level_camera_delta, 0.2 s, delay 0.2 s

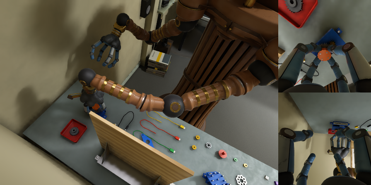R -171 755 728, -44 61 -66, 44 -49 -75, 100, tips 0 -60 179, 59 0 179, 0 60 179, -59 0 179. L -187 879 471, 0 100 0, -87 0 50, 34, tips 0 26 178, 26 -1 179, 0 -28 179, -27 -2 178. Base. Camera 965, 7 83 56, 100 -9 0

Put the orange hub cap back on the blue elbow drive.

R500500500500500500501t500500500i500500500m500500500r499500500 L501501500500555500485t500479489i461499473m499532482r540500473 B500500500
